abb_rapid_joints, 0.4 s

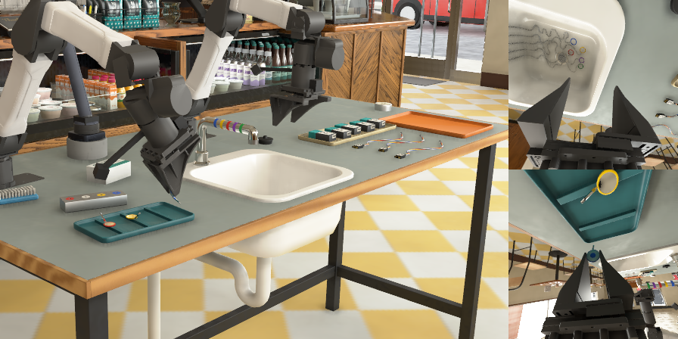R joints 3 31 79 57 59 -66, 503 -222 895, 17 52 -84, -96 29 -1, 21. L joints 0 26 75 80 88 -1, 398 296 938, -3 -4 -100, 1 100 -4, 75. Camera 1452 -1220 1316, -58 77 -27, 79 61 3
T_ROB_R: MoveAbsJ [3.3,31.2,78.8,56.5,59.3,-66.1], vmax, fine, tool0;
T_ROB_R: g_MoveTo 21.0;
T_ROB_L: MoveAbsJ [-0.2,26.4,75.2,80.2,87.9,-0.7], vmax, fine, tool0;
T_ROB_L: g_MoveTo 75.0;

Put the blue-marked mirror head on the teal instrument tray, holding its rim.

T_ROB_R: MoveAbsJ [2.6,31.2,83.1,52.2,59.2,-66.8], vmax, fine, tool0;
T_ROB_R: g_MoveTo 20.0;
